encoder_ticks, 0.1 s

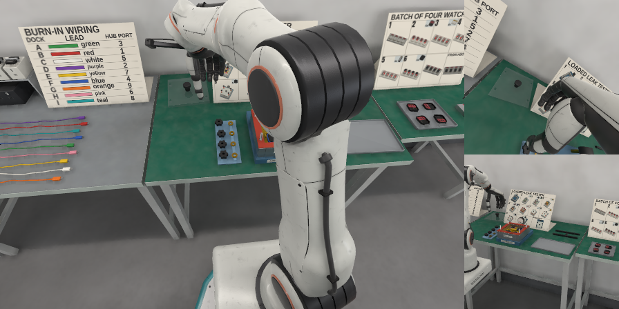R joints -20 19 91 -43 50 36, 706 180 161, -2 -2 -100, 98 -21 -2, 77, tips 21 11 177, 30 109 178, 6 109 178, -18 108 173, -39 112 155. Torso joints 416. Base. Head -6 54. Camera 14 150 673, 59 -6 -81, -10 -99 0
1815,2264,3081,1563,2621,2456,77,21,11,177,30,109,178,6,109,178,-18,108,173,-39,112,155,416,0,0,2048,1980,2661

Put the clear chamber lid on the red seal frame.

1829,2359,2976,1684,2553,2297,58,21,22,177,30,101,178,6,101,178,-18,101,173,-39,105,155,416,0,0,2048,1979,2661
